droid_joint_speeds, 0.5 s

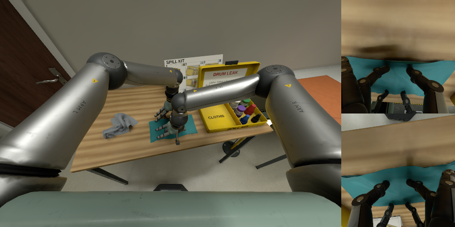R joints 90 16 -111 111 -67 -21 83, 467 -20 26, 24 6 -97, -16 99 3, 36, tips 0 -28 145, 23 98 133, 0 26 146, -23 101 131. L joints 97 -6 -129 62 -59 32 -99, 572 -6 30, -14 0 -99, 17 -99 -2, 36, tips 0 27 145, 23 -103 129, 0 -26 146, -23 -102 129. Torso joints 772. Base. Head 0 52. Camera 131 -1 641, 61 0 -79, 0 -100 0

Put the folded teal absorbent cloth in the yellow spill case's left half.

[-0.04, 0.01, -0.03, -0.02, 0.05, -0.06, -0.07, 0.71, 0.000, 0.000, 0.000, 0.000, 0.000, 0.000, 0.000, 0.000, 0.000, 0.000, 0.000, 0.000, -0.06, -0.02, -0.03, -0.05, 0.03, -0.01, -0.02, 0.72, 0.000, 0.000, 0.000, 0.000, 0.000, 0.000, 0.000, 0.000, 0.000, 0.000, 0.000, 0.000, 0.000, 0.000, 0.000, 0.000, 0.00, 0.00]
